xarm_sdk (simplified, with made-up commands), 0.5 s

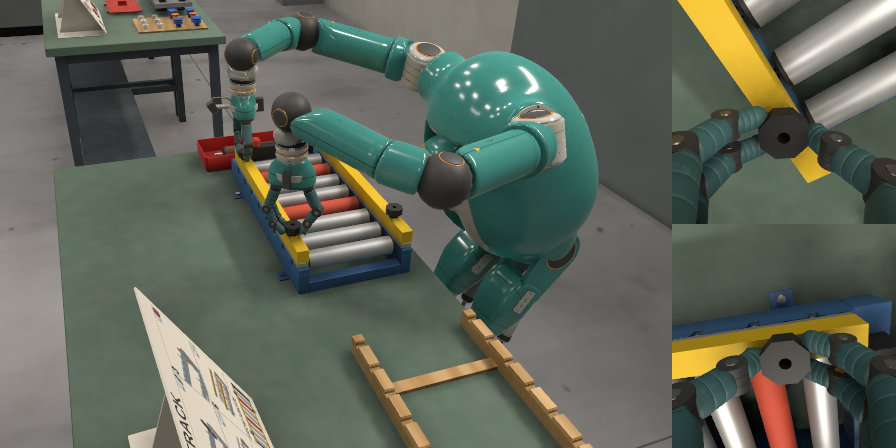R 561 -212 117, 0 0 -100, -12 -99 0, 24, tips 0 -21 144, 12 20 146, -12 20 146. L 564 148 117, -1 1 -100, -82 57 1, 24, tips 0 22 145, 12 -20 146, -12 -19 146. Base. Camera 927 1214 796, -34 -79 -51, -93 37 3
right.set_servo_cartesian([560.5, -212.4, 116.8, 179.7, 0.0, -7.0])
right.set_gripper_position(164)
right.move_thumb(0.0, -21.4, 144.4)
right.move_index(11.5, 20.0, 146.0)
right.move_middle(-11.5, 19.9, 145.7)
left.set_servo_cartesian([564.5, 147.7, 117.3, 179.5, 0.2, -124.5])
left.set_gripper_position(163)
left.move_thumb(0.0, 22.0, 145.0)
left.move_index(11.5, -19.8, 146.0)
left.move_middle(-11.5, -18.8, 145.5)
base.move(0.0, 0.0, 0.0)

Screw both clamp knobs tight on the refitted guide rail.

right.set_servo_cartesian([559.5, -213.1, 116.9, 179.9, 0.2, -7.3])
right.set_gripper_position(62)
right.move_thumb(0.0, 8.0, 129.7)
right.move_index(11.5, -2.9, 136.0)
right.move_middle(-11.5, -2.1, 136.6)
left.set_servo_cartesian([564.5, 147.7, 117.3, 179.5, 0.2, -125.0])
left.set_gripper_position(63)
left.move_thumb(0.0, -8.2, 130.5)
left.move_index(11.5, 4.1, 136.2)
left.move_middle(-11.5, 1.2, 137.4)
base.move(0.0, 0.2, 0.0)
